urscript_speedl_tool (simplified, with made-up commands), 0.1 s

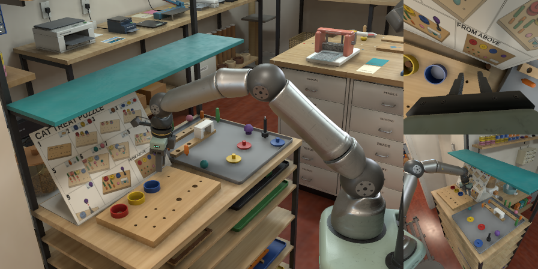R -177 768 1340, -12 99 9, 17 -7 98, 32. Base. Camera 832, -2 44 90, 100 5 0

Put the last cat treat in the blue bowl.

speedl(in_tool([0.015, 0.094, 0.038, -0.02, 0.10, 0.71]), a=5)
rq_move(181)
set_base([0.000, 0.000, 0.00])
